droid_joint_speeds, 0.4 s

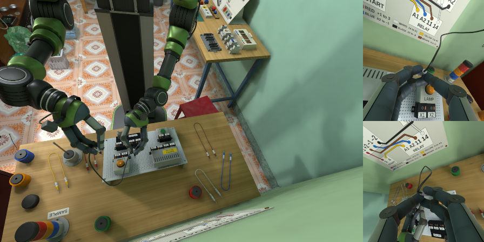R joints -2 -6 105 73 -72 68, 536 -42 318, 56 46 -68, 17 -88 -45, 0, tips 0 -8 145, 12 7 146, -12 -1 143. L joints -24 -15 77 144 -33 -31, 503 43 193, 95 -9 -30, 2 -93 36, 0, tips 0 5 144, 12 -10 148, -12 -1 143. Torso joints 839. Base. Camera 733 119 801, -49 16 -86, 9 99 13

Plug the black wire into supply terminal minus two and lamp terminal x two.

[0.03, -0.13, -0.52, 0.30, 0.37, -1.35, 1.00, 0.000, 0.000, 0.000, 0.000, 0.000, 0.000, 0.000, 0.000, 0.000, 0.14, -0.33, 0.33, -0.17, 0.08, 0.30, 1.00, 0.000, 0.002, 0.001, 0.000, 0.003, -0.003, 0.000, 0.000, 0.000, 0.000, 0.000, 0.000, 0.000]
